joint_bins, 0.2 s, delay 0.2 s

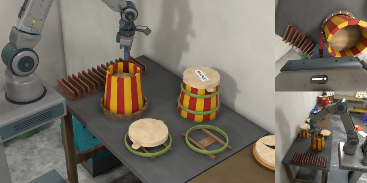R joints 3 23 -13 112 17 46 19, 510 -85 207, 4 11 -99, -72 -68 -11, 10. Torso joints 525. Camera -479 -1368 1071, 53 65 -54, 78 -63 1

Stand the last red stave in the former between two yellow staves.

128 128 128 128 128 128 128 0 128
